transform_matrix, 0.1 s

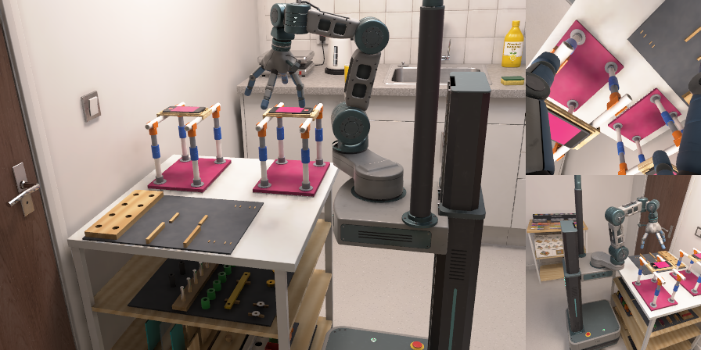R 409 -174 1150, 19 -8 -98, 98 1 19, 160, tips 0 -91 158, 124 0 138, 0 90 158, -124 0 138. Base. Camera -64 1465 1578, 28 -88 -38, -96 -28 -6
matrix: 0.010 0.981 0.194 0.409 0.996 0.007 -0.085 -0.174 -0.085 0.194 -0.977 1.150; gripper: 0.160; thumb: 0.000 -0.091 0.158; index: 0.124 0.000 0.138; middle: 0.000 0.090 0.158; ring: -0.124 0.000 0.138
base: 0.000 0.000 0.000

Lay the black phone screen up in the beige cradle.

matrix: 0.009 0.983 0.185 0.411 0.998 0.004 -0.070 -0.161 -0.070 0.185 -0.980 1.151; middle: 0.000 0.090 0.157; ring: -0.124 0.000 0.139
